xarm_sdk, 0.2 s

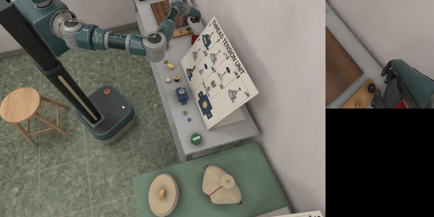R 651 -318 856, 1 0 -100, 98 -20 0, 23, tips 17 20 107, 16 73 107, 7 44 74, -10 40 66, -22 39 60. Base. Camera -121 -915 1690, 29 35 -89, 71 -71 -5
arm.set_servo_cartesian([651.4, -318.5, 856.4, 179.8, -0.3, 78.2])
arm.set_gripper_position(203)
arm.move_thumb(16.5, 20.5, 106.5)
arm.move_index(16.5, 73.3, 107.5)
arm.move_middle(6.6, 43.6, 74.2)
arm.move_ring(-9.6, 40.0, 65.8)
arm.move_little(-21.7, 38.6, 59.6)
base.move(0.0, 0.0, 0.0)

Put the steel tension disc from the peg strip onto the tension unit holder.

arm.set_servo_cartesian([644.1, -318.6, 838.6, 180.2, -0.7, 78.2])
arm.set_gripper_position(205)
arm.move_thumb(16.2, 20.6, 106.5)
arm.move_index(16.5, 73.6, 107.4)
arm.move_middle(6.6, 43.7, 73.6)
arm.move_little(-21.5, 39.0, 59.1)
